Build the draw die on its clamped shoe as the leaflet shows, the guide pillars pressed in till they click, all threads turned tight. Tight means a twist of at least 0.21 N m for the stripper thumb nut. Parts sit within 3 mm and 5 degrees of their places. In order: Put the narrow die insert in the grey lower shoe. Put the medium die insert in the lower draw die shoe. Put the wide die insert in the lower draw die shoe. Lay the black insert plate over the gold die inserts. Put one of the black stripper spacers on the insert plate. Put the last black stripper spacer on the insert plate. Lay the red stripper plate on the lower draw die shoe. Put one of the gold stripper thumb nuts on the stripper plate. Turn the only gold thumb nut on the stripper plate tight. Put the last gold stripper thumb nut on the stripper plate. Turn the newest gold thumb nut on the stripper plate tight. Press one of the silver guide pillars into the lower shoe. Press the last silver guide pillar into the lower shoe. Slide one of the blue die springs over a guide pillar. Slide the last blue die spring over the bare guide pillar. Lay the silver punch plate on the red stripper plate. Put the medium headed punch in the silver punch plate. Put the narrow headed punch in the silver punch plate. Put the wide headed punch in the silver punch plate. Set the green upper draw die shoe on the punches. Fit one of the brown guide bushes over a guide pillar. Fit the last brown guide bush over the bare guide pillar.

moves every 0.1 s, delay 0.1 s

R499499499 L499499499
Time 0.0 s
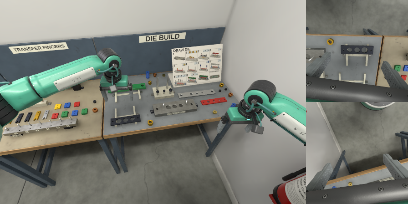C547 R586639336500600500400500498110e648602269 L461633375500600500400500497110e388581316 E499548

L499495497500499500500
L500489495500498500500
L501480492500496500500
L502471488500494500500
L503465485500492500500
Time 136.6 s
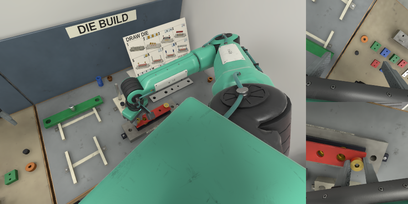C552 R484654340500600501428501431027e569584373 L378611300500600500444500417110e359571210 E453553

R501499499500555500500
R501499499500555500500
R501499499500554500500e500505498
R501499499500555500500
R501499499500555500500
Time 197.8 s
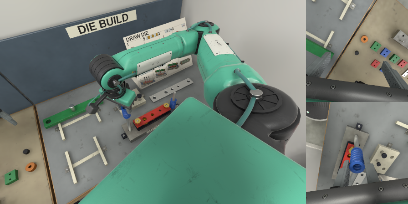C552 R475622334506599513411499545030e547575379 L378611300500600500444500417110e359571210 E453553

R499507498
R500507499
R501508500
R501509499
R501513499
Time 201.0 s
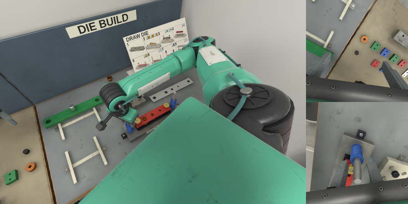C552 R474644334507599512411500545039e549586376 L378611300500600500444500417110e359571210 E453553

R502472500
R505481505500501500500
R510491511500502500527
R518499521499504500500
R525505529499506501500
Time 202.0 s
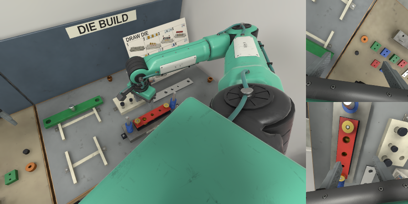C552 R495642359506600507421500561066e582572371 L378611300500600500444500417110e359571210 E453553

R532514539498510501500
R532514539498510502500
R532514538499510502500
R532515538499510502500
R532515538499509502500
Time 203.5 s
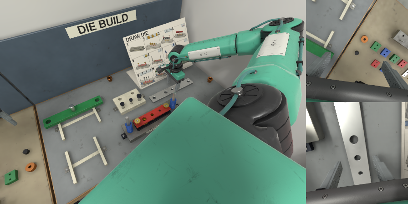C552 R530663403500600500447500585066e601564361 L378611300500600500444500417110e359571210 E453553

R500499499
R500503499
R500509498
R500513498501500500500
R500514499
R500512499
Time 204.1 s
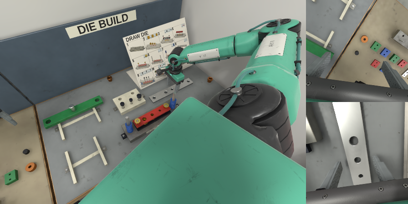C552 R530668403500600500447500585066e599566362 L378611300500600500444500417110e359571210 E453553

R500508499
R500503498
hold
hold
R500499499500500500460
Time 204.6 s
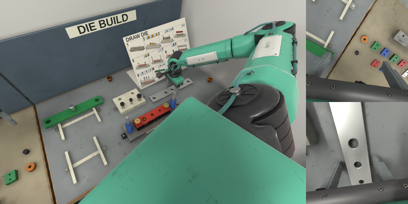C552 R530671403500600500447500585066e599567362 L378611300500600500444500417110e359571210 E453553

R500499499500500500460
R500499499500500500460
R501498498500500499460
R501497498500500499490
R501491498500500500490
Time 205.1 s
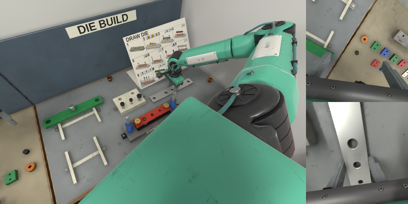C552 R530671403500600501447500585048e599567362 L378611300500600500444500417110e359571209 E453553

R500482497500500500490
R496470494
R492461488
R489452479
R485450473500499500500
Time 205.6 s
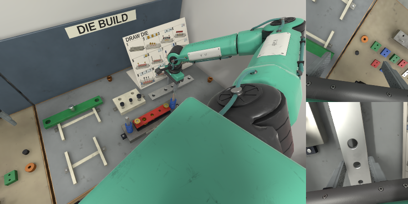C553 R528657398500600500447500585048e603562359 L378611300500600500444500417110e359571209 E453553

R483454468
R481458466
R479461464
R478464461
R477468459
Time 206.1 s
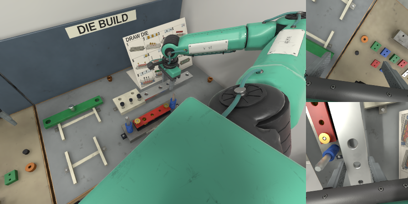C552 R518638381501600500447500585048e605559358 L378611300500600500444500417110e359571209 E453553

R476471457
R475476455500499500500
R475482454e479507516
R476490455e476510516
R478496461e474511516
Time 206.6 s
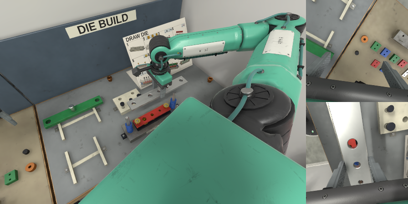C552 R505628358501600501447500585048e597562364 L378611300500600500444500417110e359571209 E453553

R485503471
R491504483
R497501492
hold
R500495498
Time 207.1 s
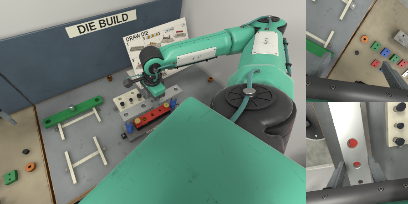C552 R501631350500600500446500584048e591565367 L378611300500600500444500417110e359571209 E453553

hold
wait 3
R500495498
hold
hold
R499499499501500500500
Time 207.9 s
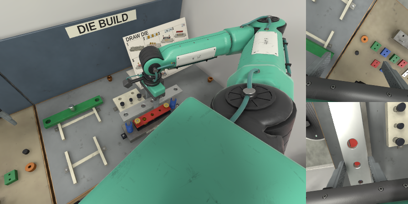C552 R501631350500600500446500584048e591566367 L378611300500600500444500417110e359571209 E453553

R499502499
R499503499
R500503499
R500504498
R500505497
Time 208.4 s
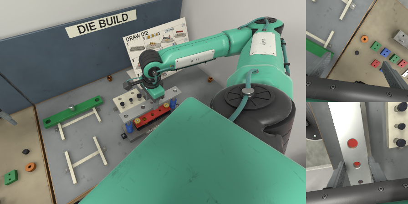C552 R500635350500600501446500584048e590567367 L378611300500600500444500417110e359571209 E453553

R500506498
R499508497
R499508497
R499508497500500501500
R499508497
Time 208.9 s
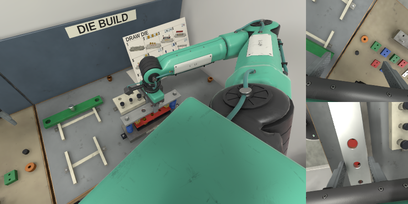C552 R500642350501600501446499584048e589569367 L378611300500600500444500417110e359571209 E453553

R499508497
R499508498
R499507498
R499505497
R499502497
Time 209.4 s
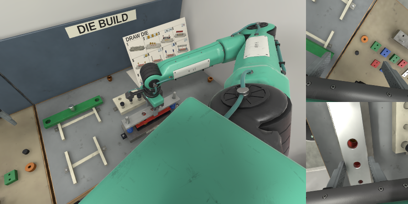C552 R500648351501600501446499584048e588571368 L378611300500600500444500417110e359571209 E453553

R499499497
hold
hold
R499500497500500501510
R499497497500500501509
R499490498
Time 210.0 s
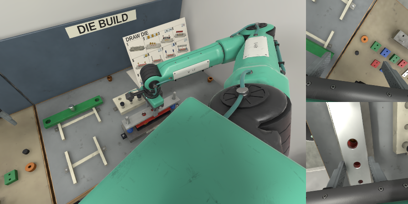C552 R500649351500600501446499584057e588571368 L378611300500600500444500417110e359571210 E453553

R500484499
R499482500
R495483502500500500483
R483489506
R471496511
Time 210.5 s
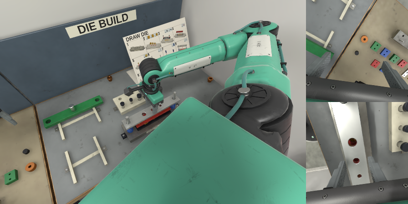C552 R498641352500600501446499584040e587570369 L378611301500600500444500417110e359571210 E453553

R461501516
R455504519499500500500
R453506519e454514513
R454508518e454511511
R458511516e458511508
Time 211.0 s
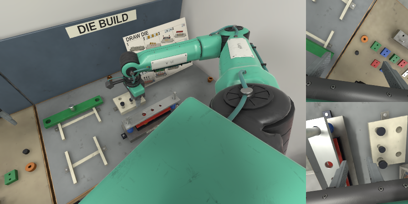C552 R476643361500600500446500584040e565578375 L378611300500600500444500417110e359571210 E453553

R463512515e464514504
R475512510e475510502
R487511505e485508500
R496506501
R500501499500500501500
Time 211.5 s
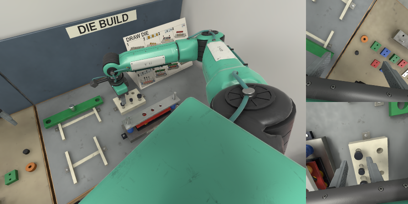C552 R462650367500600500446500584040e554583376 L378611300500600500444500417110e359571210 E453553

hold
hold
R500504500
R501510500501500499500
R501514499
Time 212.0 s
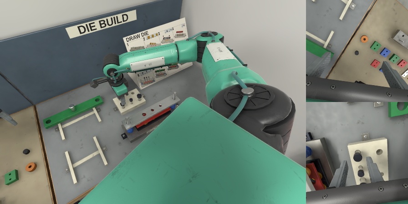C552 R462651367499600500446500584040e554583376 L378611300500600500444500417110e359571210 E453553

R501515499
R501513499
R501509499
R500504499
hold
